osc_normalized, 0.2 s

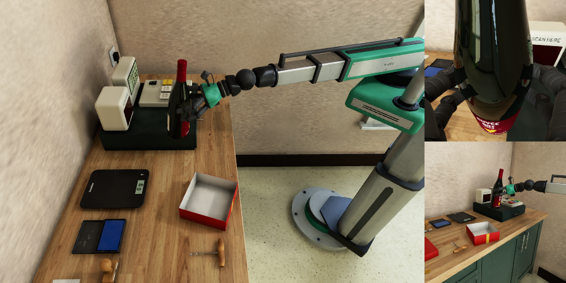R 521 811 250, 52 79 -32, 84 -55 0, 72, tips 18 -45 147, 18 43 146, -18 44 146, -18 -45 146. Camera -72 1272 811, 49 -52 -70, -72 -69 1

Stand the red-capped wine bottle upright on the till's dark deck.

[0.271, -0.033, -0.002, -0.003, 0.003, -0.034, 0.09, 0.000, 0.000, 0.000, 0.000, 0.000, 0.000, 0.000, 0.000, 0.000, 0.000, 0.000, 0.000]
